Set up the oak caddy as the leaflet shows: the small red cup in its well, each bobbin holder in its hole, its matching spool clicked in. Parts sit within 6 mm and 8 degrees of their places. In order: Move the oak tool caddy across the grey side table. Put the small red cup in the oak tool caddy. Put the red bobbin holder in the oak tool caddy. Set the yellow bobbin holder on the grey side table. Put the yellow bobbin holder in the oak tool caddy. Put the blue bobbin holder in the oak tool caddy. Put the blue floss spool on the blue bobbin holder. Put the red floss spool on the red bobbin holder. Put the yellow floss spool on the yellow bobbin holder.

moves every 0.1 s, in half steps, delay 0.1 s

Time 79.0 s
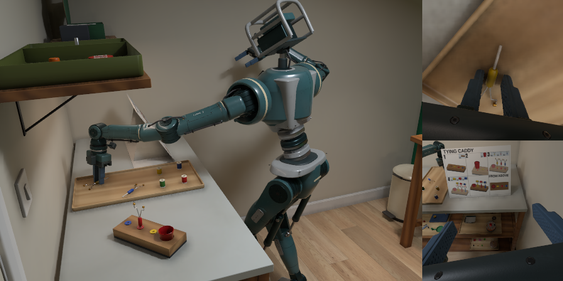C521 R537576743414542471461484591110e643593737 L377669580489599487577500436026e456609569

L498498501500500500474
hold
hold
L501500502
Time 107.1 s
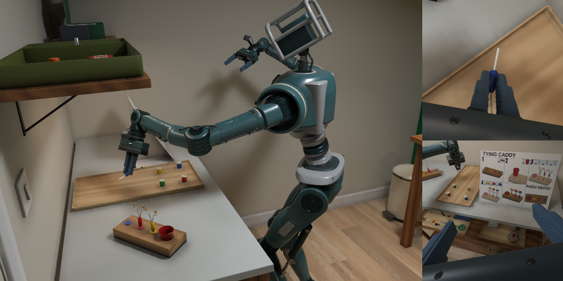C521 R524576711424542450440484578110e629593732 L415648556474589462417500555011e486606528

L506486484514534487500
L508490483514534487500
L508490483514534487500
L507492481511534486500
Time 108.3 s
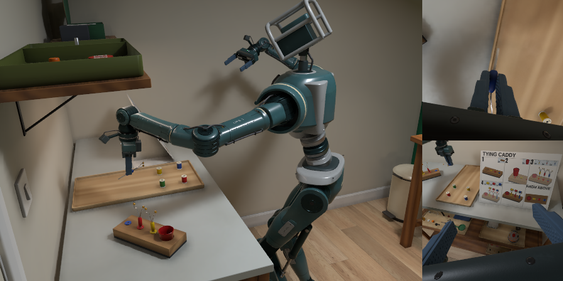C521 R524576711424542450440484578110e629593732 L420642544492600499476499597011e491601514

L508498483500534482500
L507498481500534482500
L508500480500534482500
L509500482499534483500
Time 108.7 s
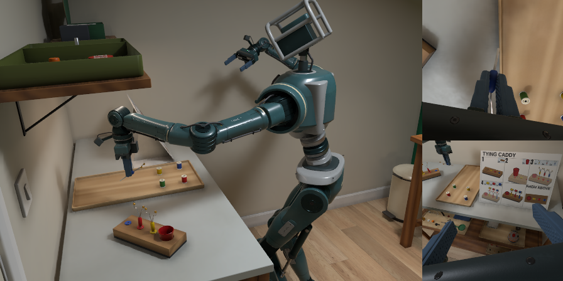C521 R524576711424542450440484578110e629593732 L421642540506600500501500600011e489599518

L508498480496534482500
L508498480496534482500
L508498480494534483500
L508500480492536484500
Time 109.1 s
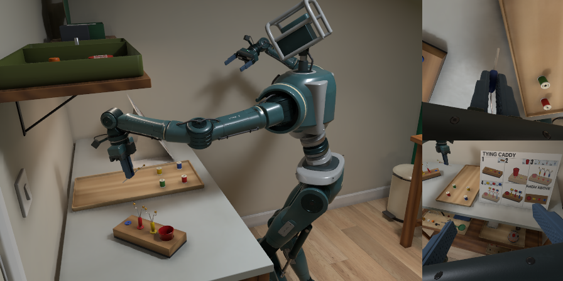C521 R524576711424542450440484578110e629593732 L423641536518598496525499597011e486597523

L507500481492536484500
L508500480492534484500
L507498481490534485500
L508498480489534485500
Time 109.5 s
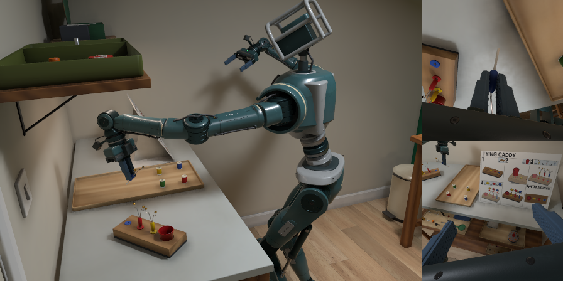C521 R524576711424542450440484578110e629593732 L425641532527595485549499587011e484595529

L508498480490534487500
L508500480490534487500
L508500480487534486500e501494497
L507500481487534486500e504488494
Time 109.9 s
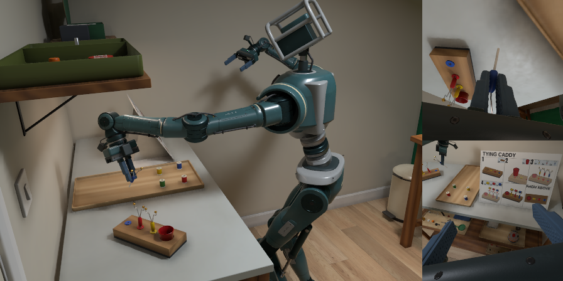C521 R524576711424542450440484578110e629593732 L426641528531590471569500572011e483595531

L507498481486534489500
L508498480487534491500
L508500480485534492500
L508500479483534492500
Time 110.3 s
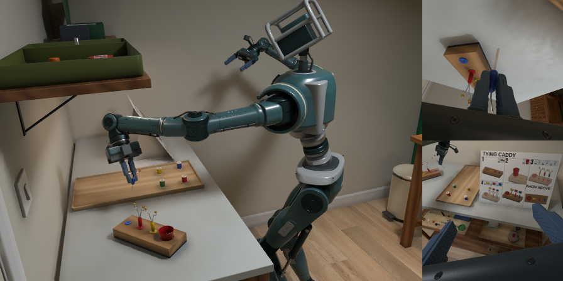C521 R524576711424542450440484578110e629593732 L428641524529584454585500553011e484594528

L507500481483534492500
L506500480483534492500
L506502480482534495500
L506502480482534495500
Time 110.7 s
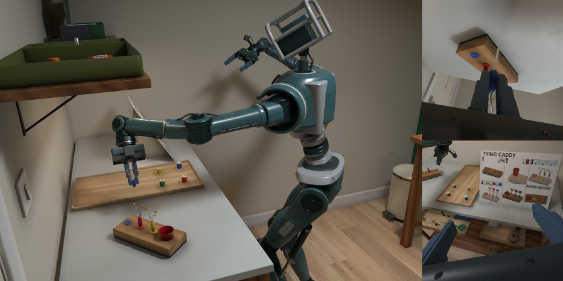C521 R524576711424542450440484578110e629593732 L429641520520576438595500530011e486594522

L504502480483534497500
L501502479483534497500
L503502479482534500500
L503504479481534502500
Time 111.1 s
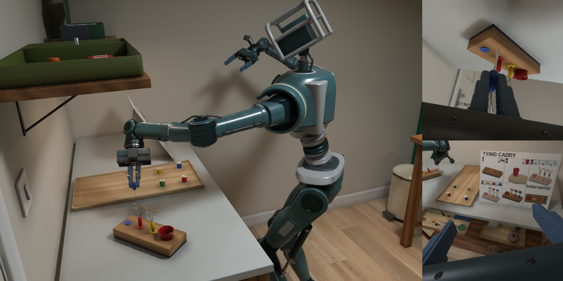C521 R524576711424542450440484578110e629593732 L430641515504567426600499505011e490594515

L500504478481532502500
L499506474481532502500
L497510461484532503500
L496516453486528504500
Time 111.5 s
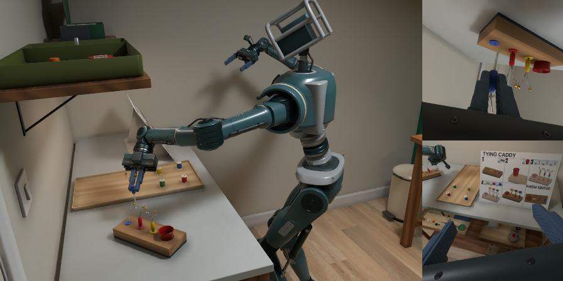C521 R524576711424542450440484578110e629593732 L430642511484556419598500481011e495594508

L493518452492516502500
L489516459496506502500
L491510476
L498504490
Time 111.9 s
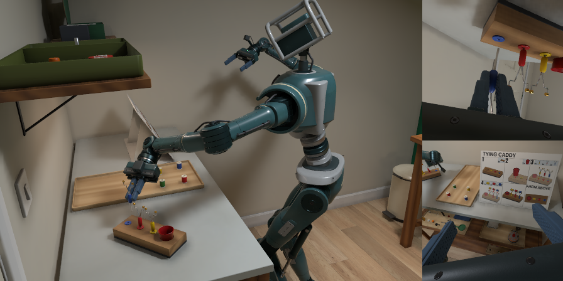C521 R524576711424542450440484578110e629593732 L429646501473551418595500468011e500594502

hold
hold
L495508485501500497500
L491516471
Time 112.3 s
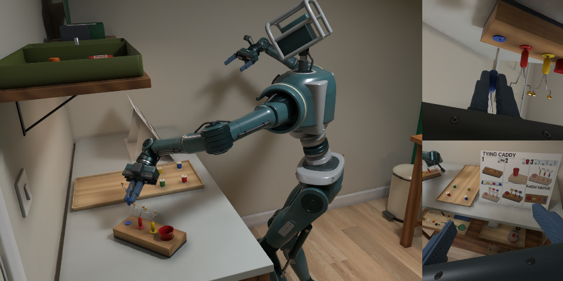C521 R524576711424542450440484578110e629593732 L429646500472550418595500468011e501594502

L492524473501502497500
L496524486
L497522495
L497518499
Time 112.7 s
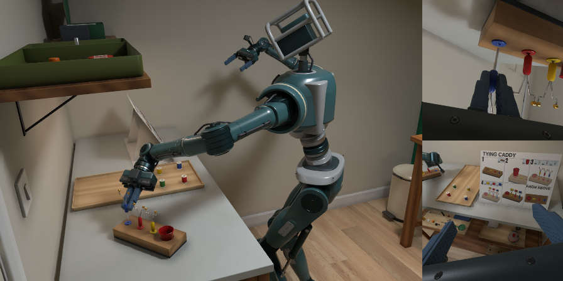C521 R524576711424542450440484578110e629593732 L427650495473551419594498467011e501595501

L500512500
hold
hold
hold
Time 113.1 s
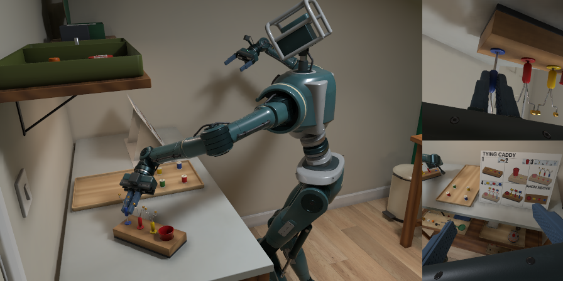C521 R524576711424542450440484578110e629593732 L427653495472551419594499467011e500596502

L500510500
L500520500
L500528500
L500526500500500500514
L500516500
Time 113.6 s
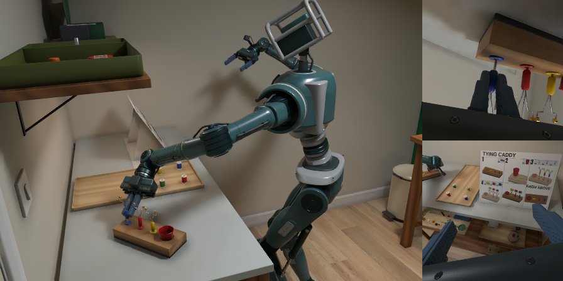C521 R524576711424542450440484578110e629593732 L427656495472551419594499467011e500597503

hold
hold
L501498502
L502494510
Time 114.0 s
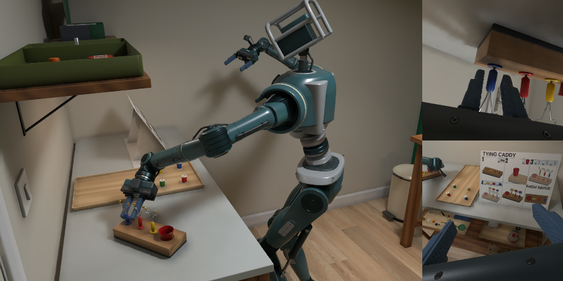C521 R524576711424542450440484578110e629593732 L427659495472551419594499467025e499598503

L506486522500500500523
L511480532
L514476538
L513478536
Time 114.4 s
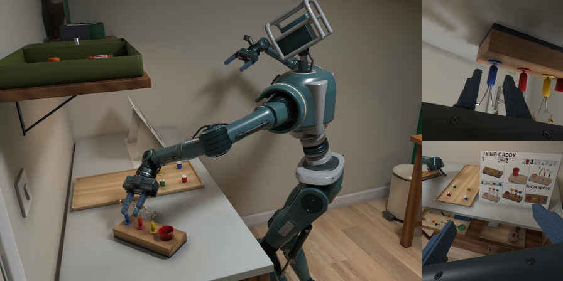C521 R524576711424542450440484578110e629593732 L428656499472551419594499467036e499597503

L509482529
L505490515
hold
hold
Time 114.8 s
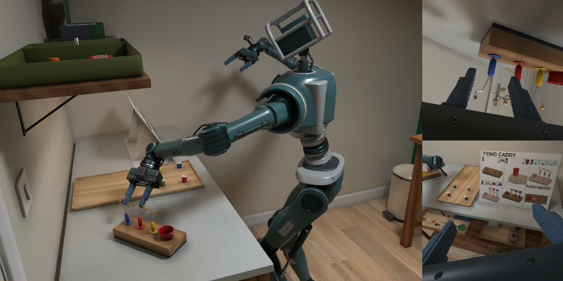C521 R524576711424542450440484578110e629593732 L430652505472551419594499467048e499596504

L501480511
L501458526502500499504
L495440551502504499500e486482513
L490434571502510499500e481476520
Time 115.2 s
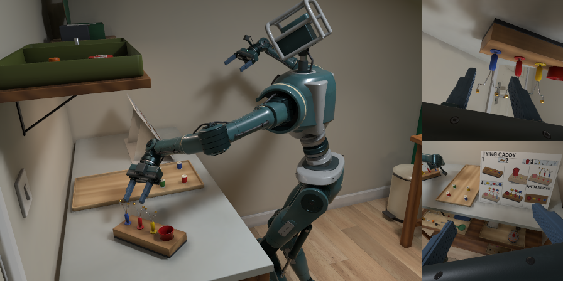C521 R524576711424542450440484578110e629593732 L431648507472552419594499467050e499595504

L478440590504520498500e479484526
L474454599504530498500e476486529
L475472601505534497500e480492527
L477480606505538497500e479494530
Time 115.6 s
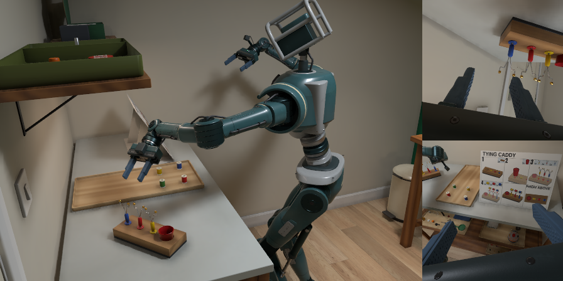C521 R524576711424542450440484578110e629593732 L427636525462554425589499454052e494592509

L488490605505538497500
L498494607505540497500
L512498605506538495500
L523500604506538495500
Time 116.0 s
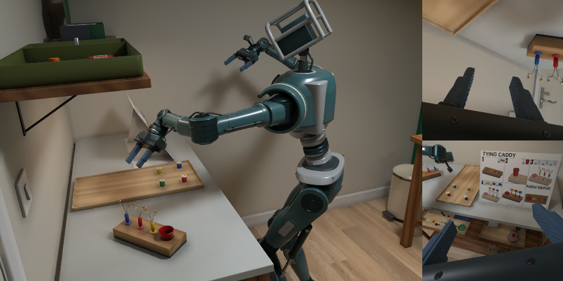C521 R524576711424542450440484578110e629593732 L424633547445558440573499432052e490591515

L537504602505540496500
L548508597504540494500
L558512590504538494500
L563514585504538494500
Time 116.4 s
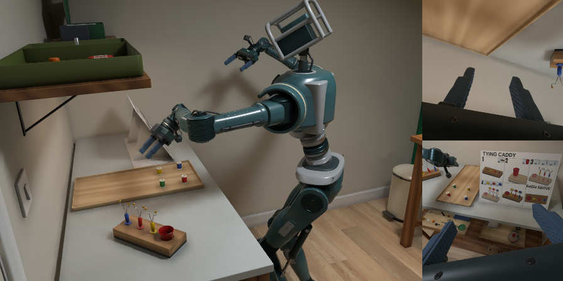C521 R524576711424542450440484578110e629593732 L432634569432562460550499414052e488591518

L570516582504538494500
L572516577503538492500
L575520575503538492500e491498518
L575524575501538493500e488500521
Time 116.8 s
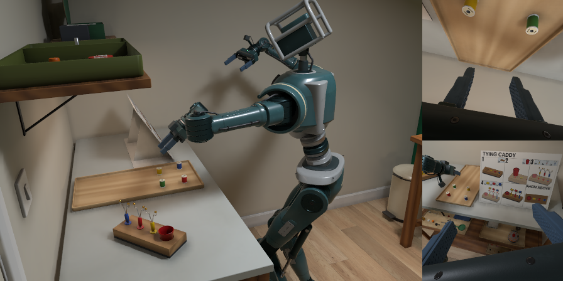C521 R524576711424542450440484578110e629593732 L446637586427566481525500403052e487592521

L575530575501538493500
L572542572501536493500
L558558566500526496500
L540570556501516497500
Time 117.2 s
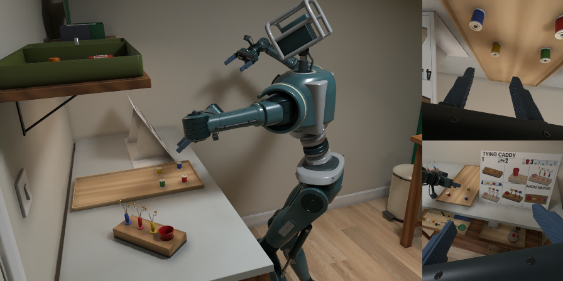C521 R524576711424542450440484578110e629593732 L462643601428570501498500400052e484594528

L515566537
L497550517499502498500
L493526503
hold
